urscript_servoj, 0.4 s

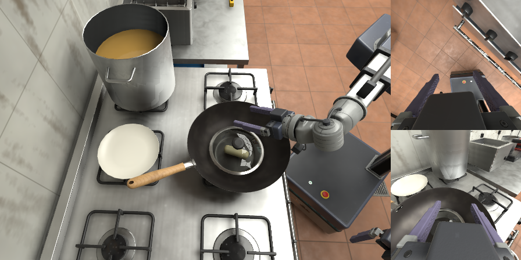R joints -2 66 82 -60 -86 94, 630 -360 196, 10 -85 -51, -99 -6 -9, 70. L joints -4 87 104 0 -90 4, 647 118 81, 0 0 -100, 0 -100 0, 80. Torso joints 711. Camera 1019 -155 826, -34 -38 -86, -73 68 -1
servoj([-0.0406, 0.066, 0.082, -1.0414, -1.5035, 1.6483]) # right
rq_move(31) # right
servoj([-0.0733, 0.087, 0.104, 0.0044, -1.5649, 0.0742]) # left
rq_move(0) # left
set_torso([0.711])

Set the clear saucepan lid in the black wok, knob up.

servoj([-0.1975, 0.053, 0.069, -0.9983, -1.6791, 1.7099]) # right
